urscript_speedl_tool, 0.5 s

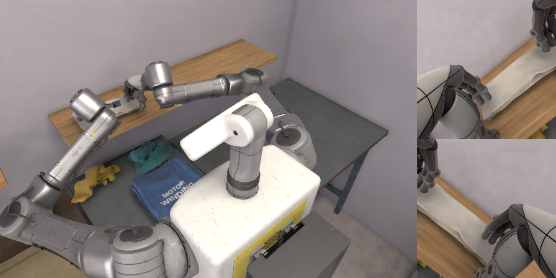R -273 714 985, -15 98 15, -69 -21 69, 51, tips 13 17 134, 25 85 135, 7 84 135, -11 85 132. L -409 716 871, -11 98 18, 53 21 -82, 51, tips 13 -17 134, 25 -85 136, 7 -85 135, -11 -85 131. Base. Camera 1139, 0 67 74, 100 0 0

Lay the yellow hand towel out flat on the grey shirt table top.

speedl(in_tool([-0.003, -0.081, -0.018, -0.08, 0.00, 0.00]), a=5) # right
rq_move(129) # right
set_thumb([0.000, 0.000, 0.000]) # right
set_index([0.000, 0.000, 0.000]) # right
set_middle([0.000, 0.000, 0.000]) # right
set_ring([0.000, 0.000, 0.000]) # right
speedl(in_tool([-0.014, 0.086, -0.019, 0.08, 0.00, 0.02]), a=5) # left
rq_move(128) # left
set_thumb([0.000, 0.000, 0.000]) # left
set_index([0.000, 0.000, 0.000]) # left
set_middle([0.000, 0.000, 0.000]) # left
set_ring([0.000, 0.000, 0.000]) # left
set_base([0.000, 0.000, 0.000])
